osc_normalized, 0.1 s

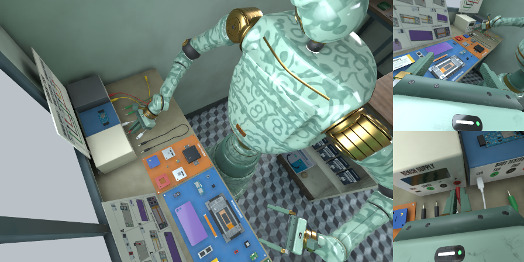R 507 -326 46, 78 -4 -63, -6 -100 0, 10. L 263 330 176, 54 -79 -29, -82 -58 3, 110. Base. Camera 536 182 961, -29 -34 -90, -84 54 7

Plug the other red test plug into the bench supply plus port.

[0.007, -0.002, 0.003, 0.000, 0.000, 0.000, 1.00, 0.000, 0.000, 0.000, 0.000, 0.000, 0.000, -1.00, 0.000, 0.000, 0.000]
